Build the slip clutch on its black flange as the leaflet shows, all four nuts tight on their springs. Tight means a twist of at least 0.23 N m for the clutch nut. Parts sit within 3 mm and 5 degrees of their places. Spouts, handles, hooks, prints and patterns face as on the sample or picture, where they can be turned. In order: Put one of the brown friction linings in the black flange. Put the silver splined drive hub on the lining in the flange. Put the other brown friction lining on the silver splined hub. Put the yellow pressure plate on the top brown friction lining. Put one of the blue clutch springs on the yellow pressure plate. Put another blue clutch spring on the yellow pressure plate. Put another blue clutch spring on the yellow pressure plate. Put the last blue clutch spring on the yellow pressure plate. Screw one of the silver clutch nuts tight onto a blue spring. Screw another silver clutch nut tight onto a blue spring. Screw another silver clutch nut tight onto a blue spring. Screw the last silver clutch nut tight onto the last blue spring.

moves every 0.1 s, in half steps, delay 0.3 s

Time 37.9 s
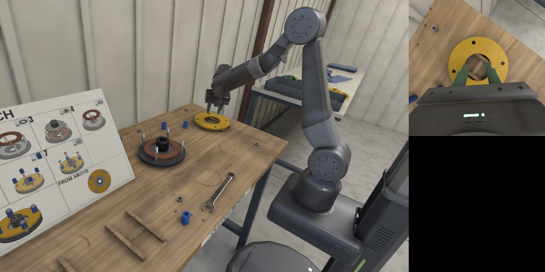C529 R527616523496591542600500509042e578504446

R500498498
hold
R500498498
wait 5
R502510498
R504522499
R504532499
R504534499
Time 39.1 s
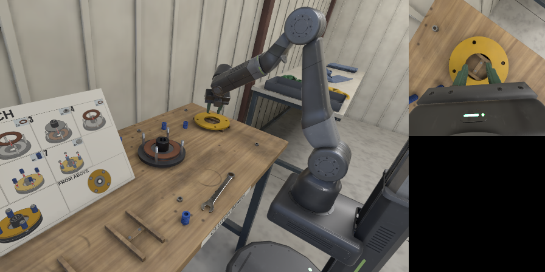C529 R527616522496591542600500509042e578504446

R502532498
R502524498
R502516498
R502508498500500500526
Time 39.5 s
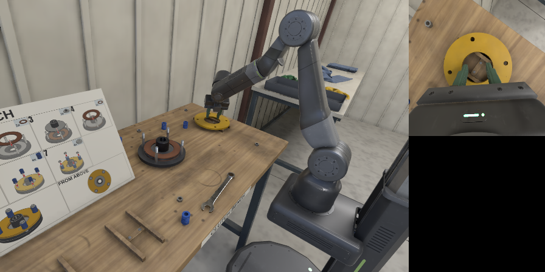C529 R528622522496591542600500509042e575507449

R500504498
R500502498
hold
hold
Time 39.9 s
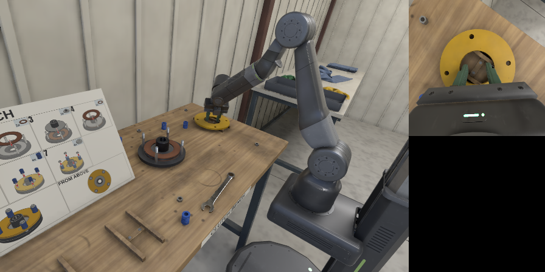C529 R528627522496591542600500509042e573508450

hold
hold
hold
hold
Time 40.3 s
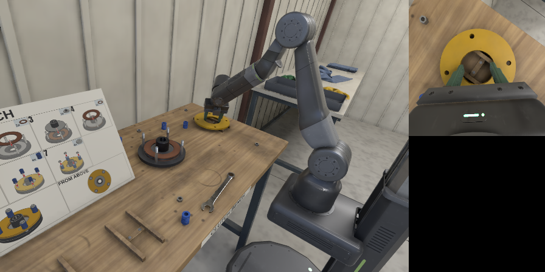C529 R528627522496591542600501509061e573508450

R502484500
R500466498
R490434484500494500500
R481414467498486498500
R468420446496476497500
R457436430494468497500
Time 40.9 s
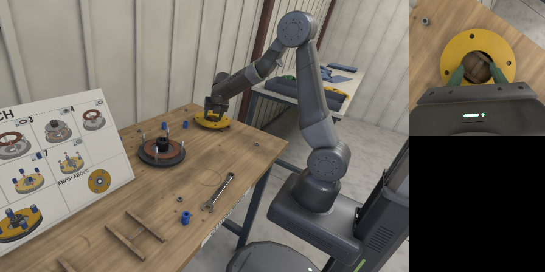C529 R528625522496591542600500508061e574507449

R450454421496466499500
R448466421496466499500
R450476421496464499500
R452480421498464500500
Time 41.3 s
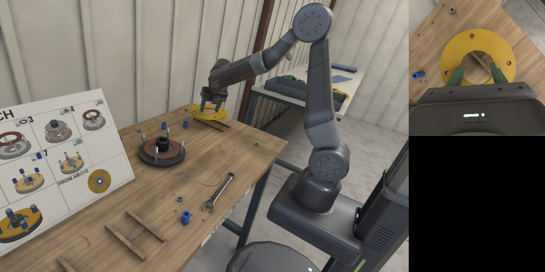C529 R520609509491593536596498528061e581501440

R452484419498464502500
R450488419498464502500
R450490421500464502500
R452490419500464502500
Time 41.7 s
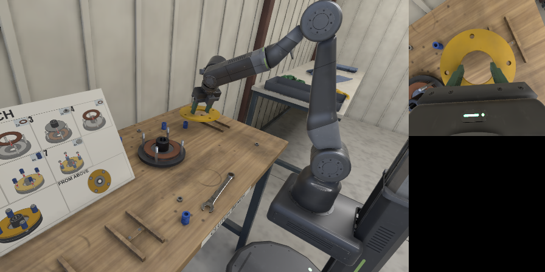C529 R508606492483594530585499553061e582499433

R452492419499464504500
R450492421501464506500
R450492421503464507500
R452490421503464505500
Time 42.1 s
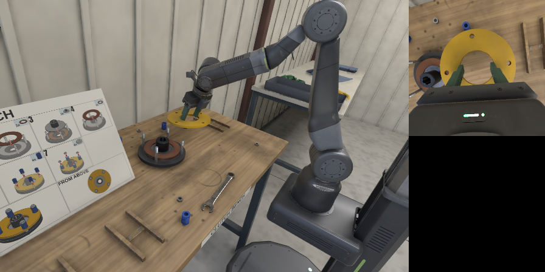C529 R497606475475594522567500574061e581499427

R452490421503464507500
R454492424503466507500
R461492431503470507500
R467492444503476507500
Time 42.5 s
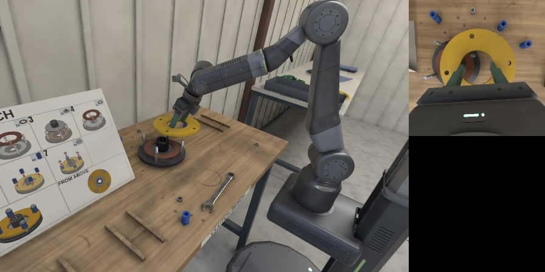C529 R486606457466593515544501590061e578500423

R478496464503484507500
R489498480501492504500
R497496491500496502500
hold
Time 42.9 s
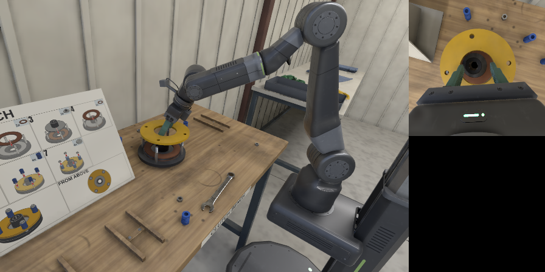C529 R478606445461592510526500597061e575501419

hold
hold
hold
hold
hold
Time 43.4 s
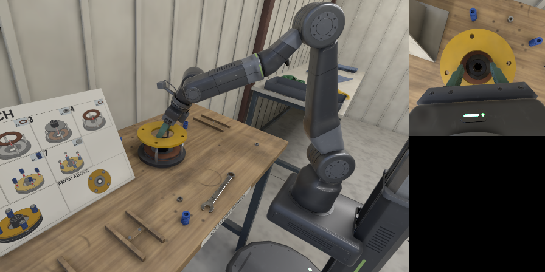C529 R476608442459591509522500598061e574501418

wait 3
R506494501502500502500
R508496501
R508502501500500502500
R504506501
R504510501
R504510499
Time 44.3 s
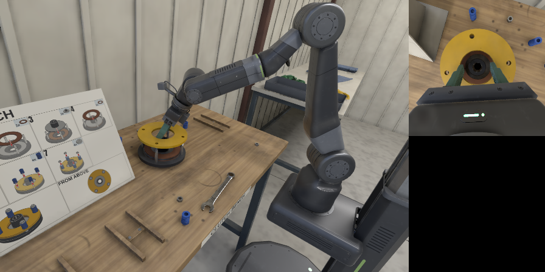C529 R477608442459591509522500598061e574501418

R504520499
R504530501
R504534501
R504532501
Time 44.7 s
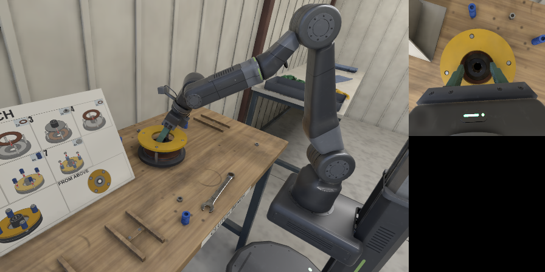C529 R477612442459591509522500598061e572502418

R506520501
R506504501
R506500499500500500500
hold
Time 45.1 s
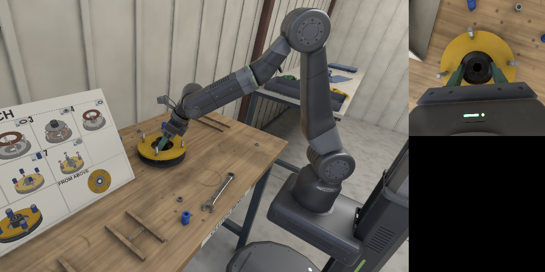C529 R477621442459591509521500598062e567505418

hold
R504496501500500500490
R504496501500500500490
R504496501500500500490
hold
R504496499500500500497
R504500501500500500504
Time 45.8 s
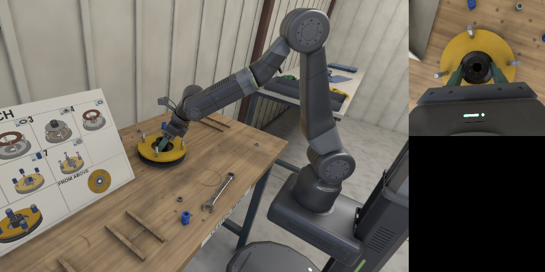C529 R477622442458590509521500598062e566506418

R502490500
R502474500
R504452501
R504434501
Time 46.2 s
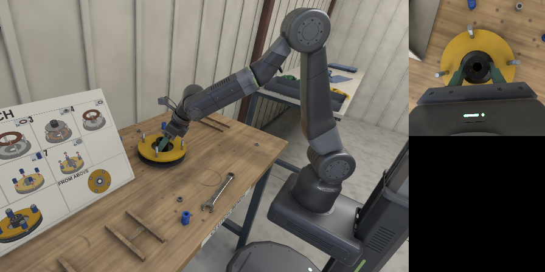C529 R477621442458590509521500598056e566505418

R498432502
R488444502500502500500
R460466508500504500486
R427486514500508500500
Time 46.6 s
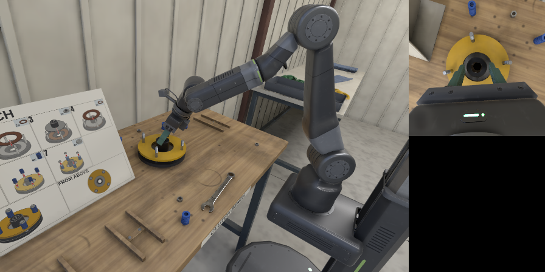C529 R477612442458590509521500598056e572502418

R399504520500512502500
R387516524502512502500
R385524524502512502500
R391530521501512504500
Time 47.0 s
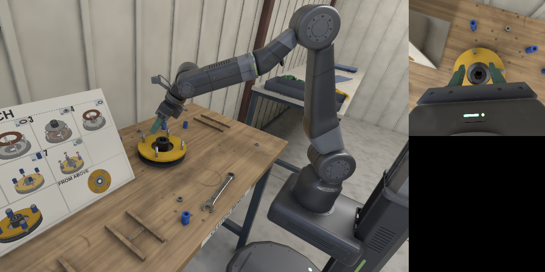C529 R468604444458590510525500597056e569504418

R410536518501510504500
R437542512501508504500
R462540508
R485530504500502502500
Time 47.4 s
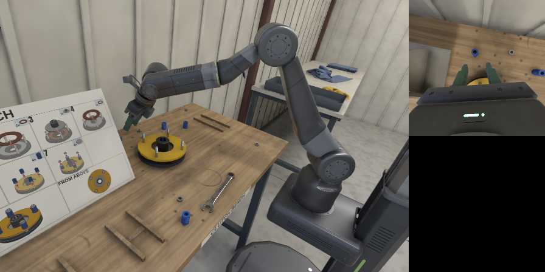C529 R443610449459590515534500594042e549519420

R498516502
hold
hold
hold
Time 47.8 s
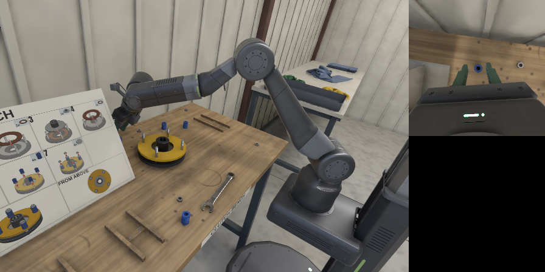C529 R433618451458589517537500593042e539528421

hold
hold
R504498503
hold
R504496501
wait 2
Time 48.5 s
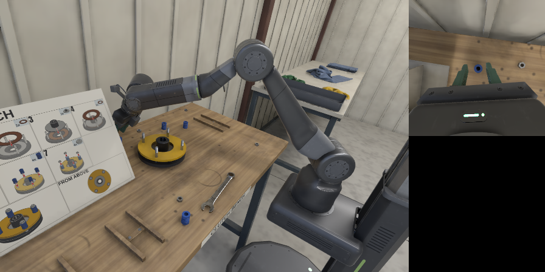C529 R433619451458589517538500593042e539529421

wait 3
R502508502
R504518503
R504526503
R504528501
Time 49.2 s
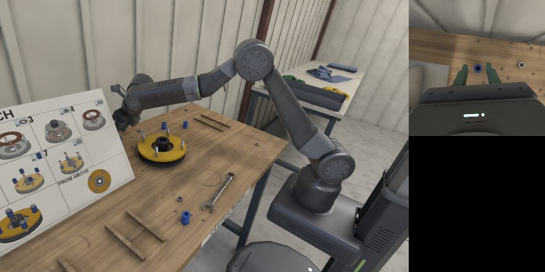C529 R433619451458589517538500593042e539528421

R504526501
R502520500
R502512500
R502506500500500500460
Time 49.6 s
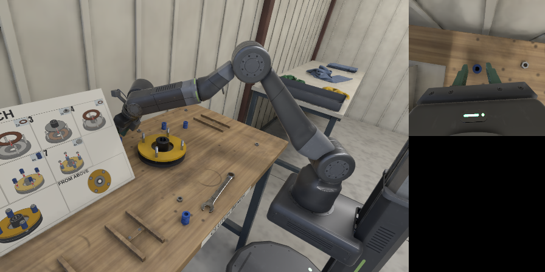C529 R433625451458589517538500593042e537530421

R504502501500500500460
R502502500500500502460
R502500500
R504498501500500500471
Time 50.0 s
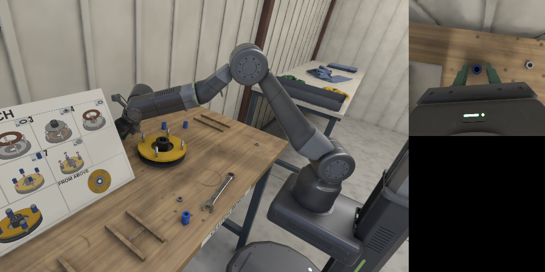C529 R433628451458589517537500593042e536532421

hold
R502498500
hold
hold
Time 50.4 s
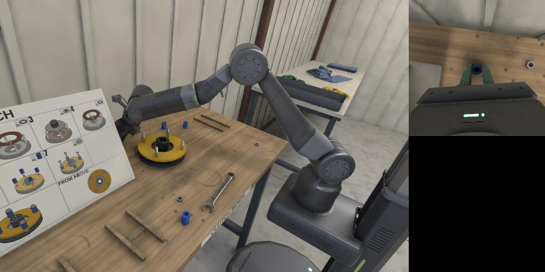C529 R433629451458589517537500593022e536532421

hold
R502482500
R502460500
R504428501
R510408500
R525410494
R542428489
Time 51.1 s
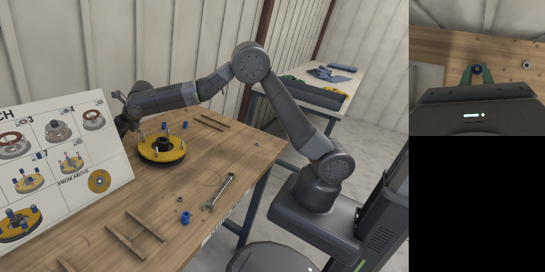C529 R433623451458589517538500593022e537530421

R568456483
R584480479
R584494481
R572502483
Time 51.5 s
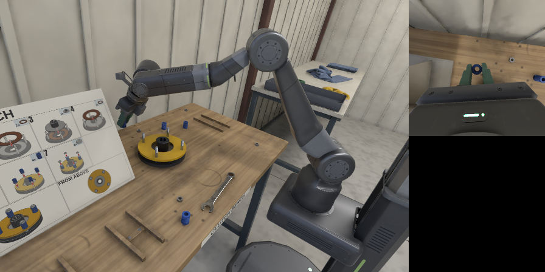C529 R440606450458589517537500593022e546521420

R546508489
R525510494
R512506498
hold
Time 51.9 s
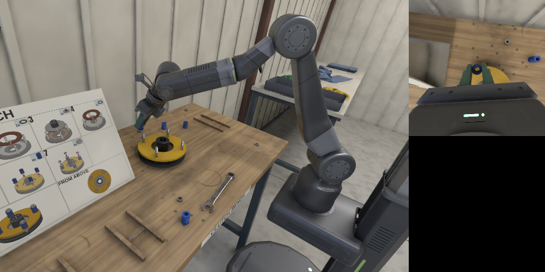C529 R455605446457589517537500593022e559510418

hold
hold
hold
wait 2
R502500500
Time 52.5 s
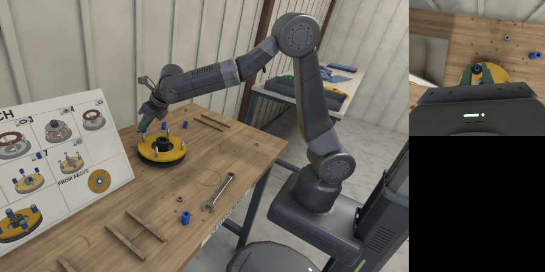C529 R458607445458589517537500593022e561509417

R502504500
R502506500
R502508500
R502512500
R502518500
R504522501
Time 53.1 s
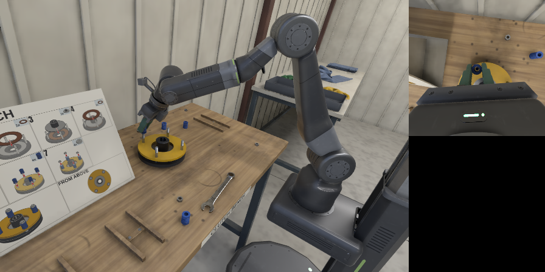C529 R458608445458589517537500593022e560509417

R504526501
R502528500
R502528500
R504518501
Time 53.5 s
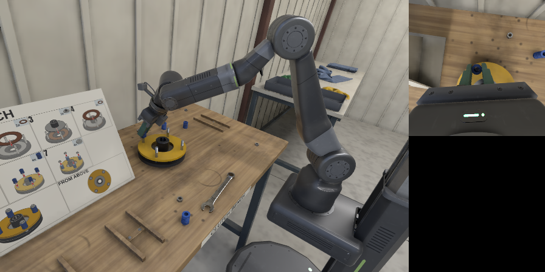C529 R458613445458589517537500593022e558511418

R504508499
R502502500
R502500500
hold
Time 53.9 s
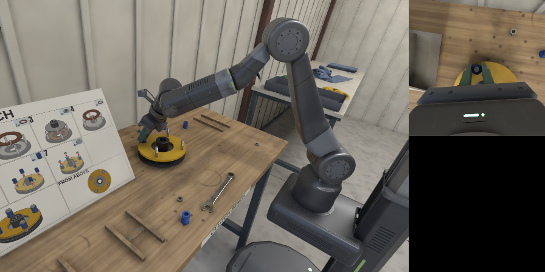C529 R458618445458589517537500593022e556513418

hold
R502498500500500500513
hold
hold
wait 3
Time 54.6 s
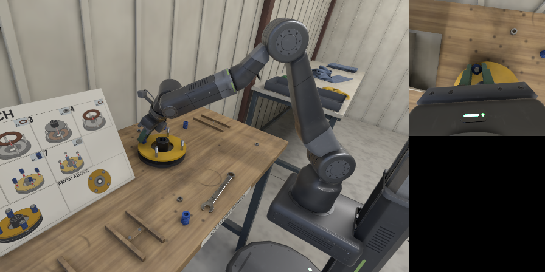C529 R458618445458589517537500593022e555513418

R504490501
R504472501
R504450501
R504432503
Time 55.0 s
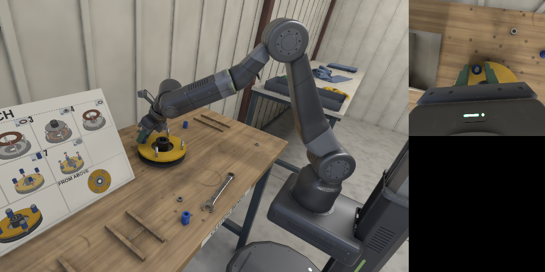C529 R458619445458589517537500593035e555513418

R510434514500502500507
R519454530500506500500
R534484552498508498500
R550510579498512498500
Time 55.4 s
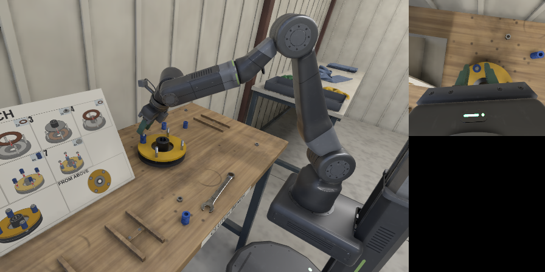C529 R458607445458589517538500593035e560510418

R561524597498516498500
R568530604498518498500
R570530607500518498500
R570532607500520498500
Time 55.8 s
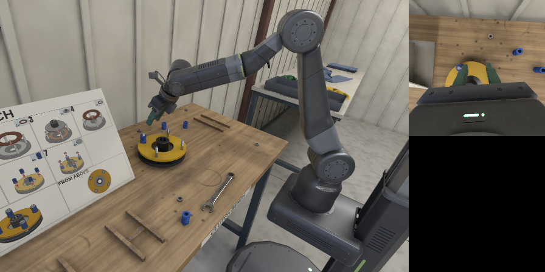C529 R466606459460590519545501589042e565507422

R566530602500518500500
R565528598500518500500
R559524587500516498500
R545520570500512498500
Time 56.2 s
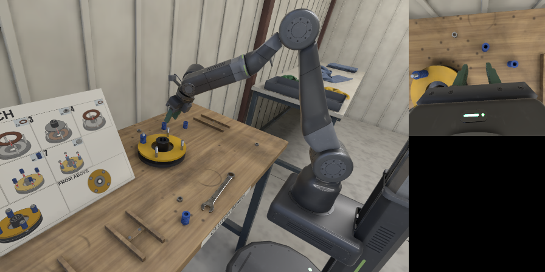C529 R481613483465591524557501582042e567506431

R532516552502508500500
R523510532502506500500
R514504516
hold
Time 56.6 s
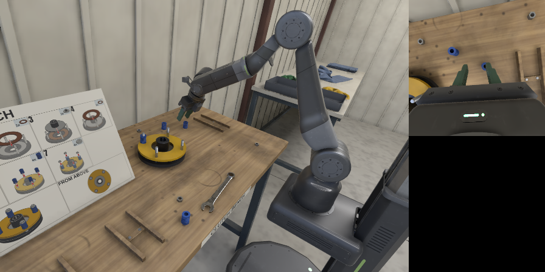C529 R492618500468591527565501576042e568507440

hold
hold
hold
hold
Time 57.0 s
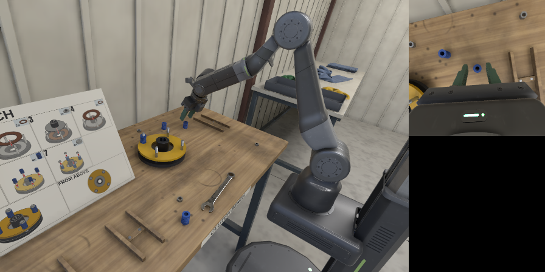C529 R495619504468591528567500575042e569508442

R500498498
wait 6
R502508498
R504518499
R504526501
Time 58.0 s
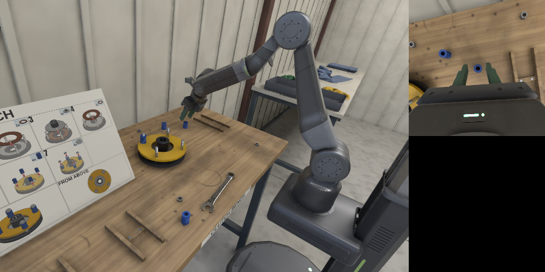C529 R494619504468591528567500575042e568508442

R504528501500502500500
R502526498
R500520498
R502514498
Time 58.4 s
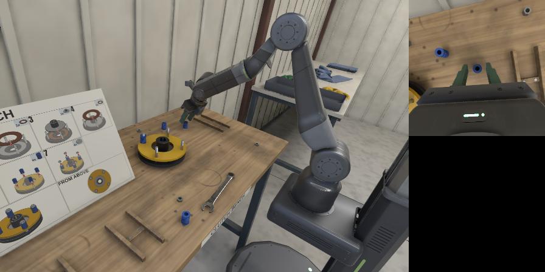C529 R495624504468591528567500574042e567509443

R502508500500500500460
R502504500500500500460
R502502500500500500460
R502500498500500500471
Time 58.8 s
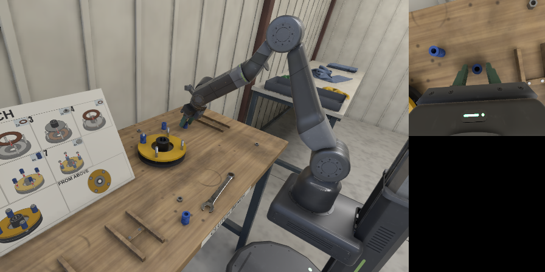C529 R495628503469591528567500574042e564511444

hold
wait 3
R502482498
R501462496500498500500
R495434481500496500500
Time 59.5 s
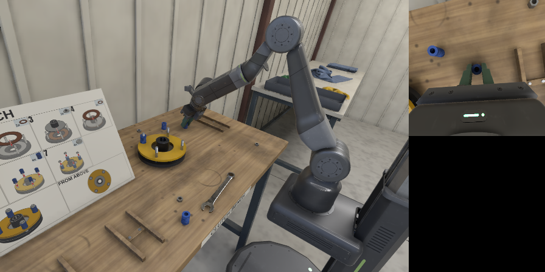C529 R495629504469591528567500574021e564511444

R490414460500492500500
R483416430500488500500
R477432405498482500500
R472452386498478498500
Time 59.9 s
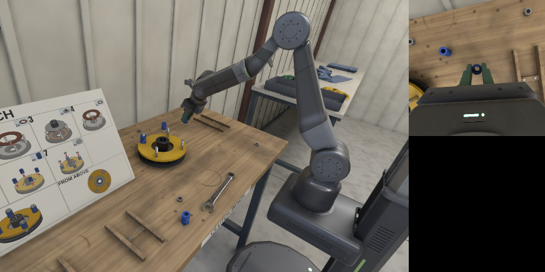C529 R494621502468591528566500575021e568508441

R469470377498476498500
R468484373498476500500
R468492373498476502500
R470496373500476502500
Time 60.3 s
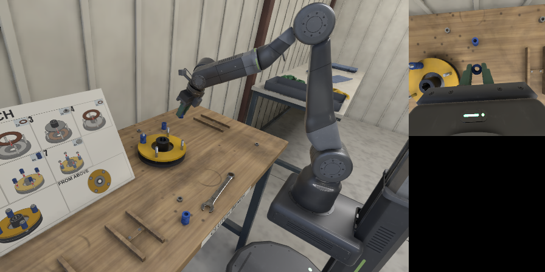C529 R489606482466591523556500583021e576502430

R470498373500476500500
R469498377500478502500
R472500388500478502500
R479504407500482502500
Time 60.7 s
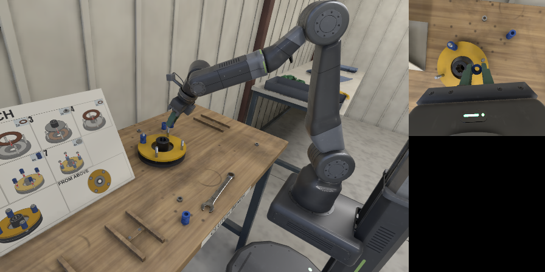C529 R481604451462591516538500593021e577500421

R483508430498486502500
R491512456498492502500
R495514479500496500500
R499508492500498500500
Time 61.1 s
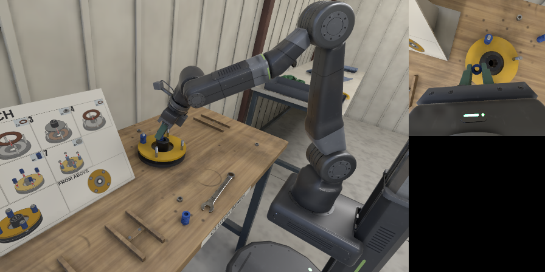C529 R475604428459591511524499597021e576501413

hold
hold
hold
hold
